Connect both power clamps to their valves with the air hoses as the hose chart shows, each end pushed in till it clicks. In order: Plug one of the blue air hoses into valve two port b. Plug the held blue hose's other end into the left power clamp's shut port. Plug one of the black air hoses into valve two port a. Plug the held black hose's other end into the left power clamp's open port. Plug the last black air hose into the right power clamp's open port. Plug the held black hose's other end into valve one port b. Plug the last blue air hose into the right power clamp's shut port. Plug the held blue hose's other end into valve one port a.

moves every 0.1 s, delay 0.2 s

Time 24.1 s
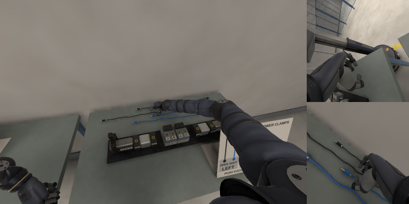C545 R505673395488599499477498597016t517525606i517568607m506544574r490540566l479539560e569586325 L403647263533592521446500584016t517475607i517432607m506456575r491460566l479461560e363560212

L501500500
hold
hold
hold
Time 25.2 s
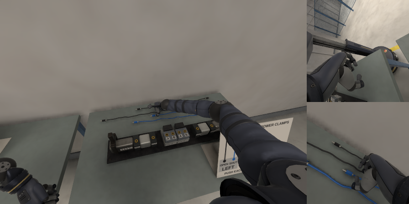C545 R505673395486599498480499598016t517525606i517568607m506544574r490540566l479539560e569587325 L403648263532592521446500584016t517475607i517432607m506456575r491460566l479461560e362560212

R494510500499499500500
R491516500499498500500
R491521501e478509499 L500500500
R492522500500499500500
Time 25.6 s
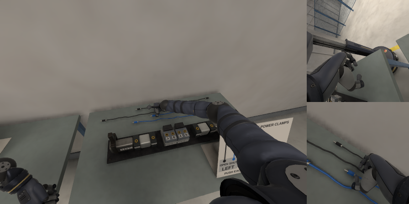C545 R503677395486599497479500598016t517525606i517568607m506544574r490540566l479539560e565589325 L403647263532592521446500584016t517475607i517432607m506456575r491460566l479461560e362560212

R496517500
R500512500
R500507500
R500504500
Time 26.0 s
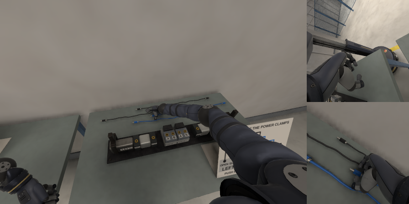C545 R501686395486599496478501597016t517525606i517568607m506544574r490540566l479539560e558593323 L403648263532592521446500584016t517475607i517432607m506456575r491460566l479461560e363560212

hold
Ri500500501
hold
Rt500505500i500496501
Ri500495500
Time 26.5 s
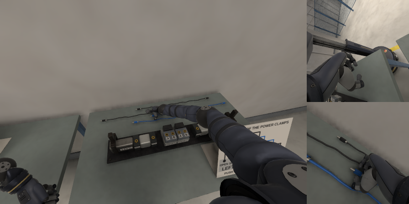C545 R501686396486599497478500598015t517525606i517568607m506544574r490540566l479539560e557593323 L403648263532592521446500584016t517475607i517432607m506456575r491460566l479461560e363560212

Ri501495500
Ri501494500
Rt501502500
R501503498t500502500i500495500
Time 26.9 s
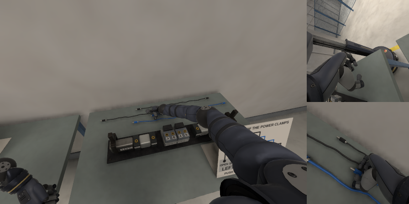C545 R501686396486599497478500598009t517530606i518564608m506544574r490540566l479539560e557593323 L403648263532592521446500584016t517475607i517432607m506456575r491460566l479461560e363560212

Rt500503500i500494499
Rt500503500i501494499
Rt500499500i500498499
Rt500502498i501495497m500500498r500500498l500500498
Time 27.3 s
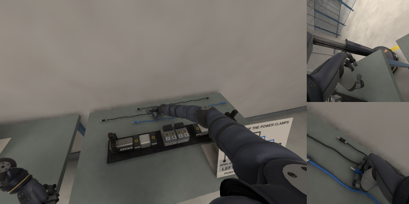C545 R501686396486599497478500598005t517532607i518561609m506544574r490540566l479539560e557593323 L403648263532592521446500584016t517475607i517432607m506456575r491460566l479461560e363560212

Rt500503498m500500497r500500497
Rm500500497l501500497
Rm500500497r500500497
Rm500500497r500500497l501501497
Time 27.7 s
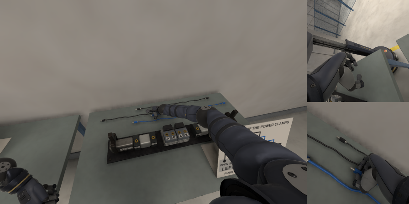C545 R501686396486599497478500598004t517532606i518560607m506544571r490540564l479539558e557593323 L403648263532592521446500584016t517475607i517432607m506456575r491460566l479461560e363560212

Rm500500497
R500501498t501507497i501492497m500500497r500500497l500500498
R500497498t502513494i503487494m500500497r499501498l500500498
R500489499500499499500t502516491i503484491m500500497r499501498
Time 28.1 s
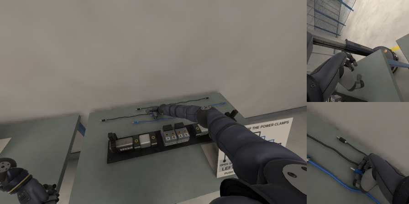C545 R501686396486599497478500598004t517533606i518560607m506544568r491540560l479540555e557593323 L403648263532592521446500584016t517475607i517432607m506456575r491460566l479461560e363560212

R500477500501499499500t502517491i502484491r500501498l500501498
R498465499503498499500m500501498r500501498
R495456497505497499500m500501498r500501498l500501498e524477507
R492449496507496498500e523474507
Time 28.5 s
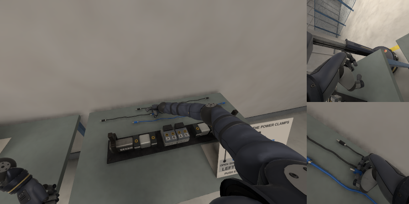C545 R500676395488599499476498597002t517534606i520558607m506544564r490541558l479541552e564589325 L403648262532592521446500584016t517475607i517432607m506456575r491460566l479461560e363560212

R490444496509494498500e523475505
R489441495512494498500r500501499e522478503
R488438494515493499500e521479501
R488437493517492499500e519481500
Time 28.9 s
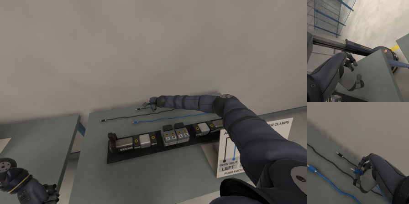C545 R496649394490598516468482593002t517534606i520558607m506545563r490542556l478541551e574578327 L403648262532592521446500584016t517475607i517432607m506456575r491460566l479461560e363560212

R489437493518492500500e518483499
R489438493519492501500e516486498
R489438493520491502500e515488497
R489438493521490502500e515490496
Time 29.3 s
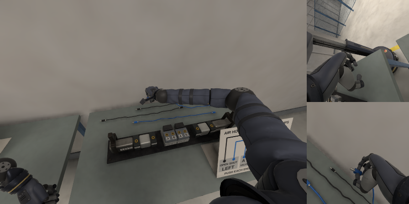C545 R491624392487592538458460582002t517534606i520558607m506545563r490543556l478541551e582571327 L403648263532592521446500584016t517475607i517432607m506456575r491460566l479461560e362560212

R489439493522489502500e514490496
R489439493522488503500e513490496
R490440493521487503500e512490496
R490440493521486503500e511490496
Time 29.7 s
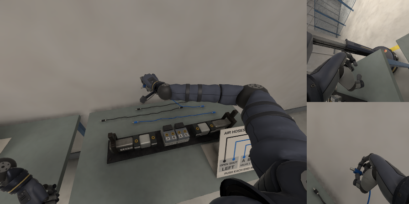C545 R486597390476574562449436557003t517534606i520558607m506545563r490543556l478541551e588566325 L403648263532592521446500584016t517475607i517432607m506456575r491460566l479461560e363560212

R490440491520485503500e510490496
R491440490519484502500e510488496
R491442487518482501500
R491443485518481500500
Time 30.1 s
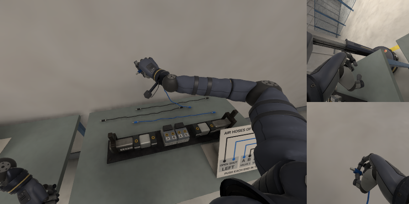C545 R480566386455550575442421518003t517534606i520558607m506545563r490543556l478541551e593561323 L403648263532592521446500584016t517475607i517432607m506456575r491460566l479461560e363560212

R492444483517481498500
R493446481515480497500
R493448478514479497500
R494451476514479496500
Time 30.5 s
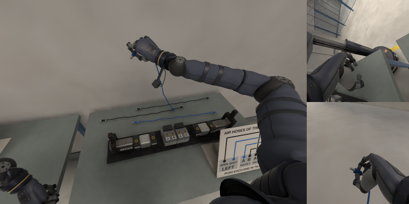C545 R476544379438535570439422485003t518534606i520558607m506545563r490543556l478541551e596555322 L403648263532592521446500584016t517475607i517432607m506456575r491460566l479461560e362560212

R495454474514479495500
R496459473513480494500e491486505
R497464472512480493500e490486505
R498469473512481493500e489485505
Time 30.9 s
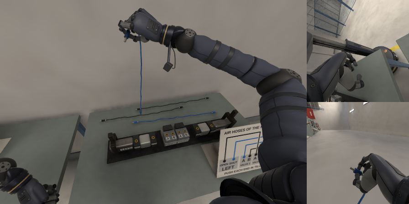C545 R473522365419527552444435448003t518534606i520558607m506545563r490543556l478541551e594549323 L403648263532592521446500584016t517475607i517432607m506456575r491460566l479461560e362560212

R499474473512482492500e488484505
R500481473512483492500
R500486474512484492500
R501490474512485492500
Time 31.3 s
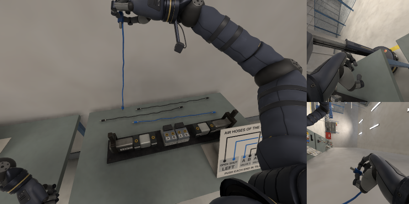C545 R473512353411529535455453424003t518534606i520558607m506545563r490543556l478541551e589543325 L403647263532592521446500584016t517475607i517432607m506456575r491460566l479461560e363560212

R502492474513486492500
R503494474513486492500
R503496474514487492500
R502497475514487492500
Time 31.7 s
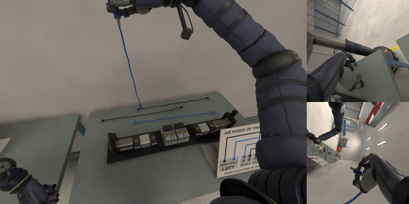C545 R473509342409534523467471410003t518534606i520558607m506545563r490543556l478541551e585537326 L403647263532592521446500584016t517475607i517432607m506456575r491460566l479461560e363560212

R502498474514487492500
R503498473514488492500
R503498473515489492500
R503498473514489492500
